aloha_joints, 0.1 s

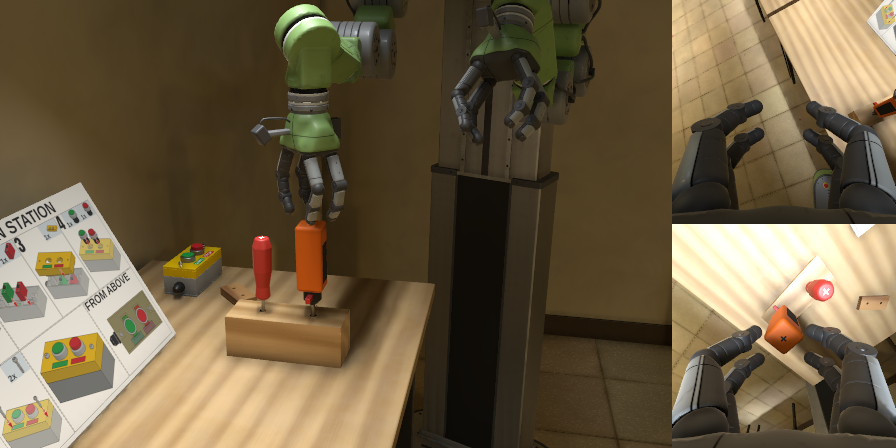R joints -22 44 43 18 133 131 -93, 629 30 250, 0 0 -100, -37 -93 0, 48, tips 18 -32 146, 18 32 147, -18 32 146, -18 -32 146. L joints 9 -27 95 71 39 -123 117, 557 289 392, 62 16 -77, -1 -98 -22, 48, tips 19 32 147, 18 -32 147, -18 -32 146, -18 32 147. Torso joints 824. Base. Camera 1483 693 579, -77 -56 -31, -58 81 0
[0.154, -0.466, 1.653, 1.236, 0.674, -2.143, 2.035, 0.38, 0.019, 0.032, 0.147, 0.018, -0.032, 0.147, -0.018, -0.032, 0.146, -0.018, 0.032, 0.147, -0.392, 0.762, 0.746, 0.309, 2.313, 2.283, -1.628, 0.38, 0.018, -0.032, 0.146, 0.018, 0.032, 0.147, -0.018, 0.032, 0.146, -0.018, -0.032, 0.146, 0.824, 0.000, 0.000, 0.000]

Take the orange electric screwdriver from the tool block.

[0.154, -0.465, 1.653, 1.236, 0.674, -2.143, 2.035, 0.38, 0.019, 0.032, 0.146, 0.018, -0.032, 0.146, -0.018, -0.032, 0.146, -0.018, 0.032, 0.146, -0.394, 0.755, 0.706, 0.329, 2.340, 2.241, -1.622, 0.38, 0.018, -0.032, 0.146, 0.018, 0.032, 0.146, -0.018, 0.032, 0.146, -0.018, -0.032, 0.146, 0.823, 0.000, 0.000, 0.000]
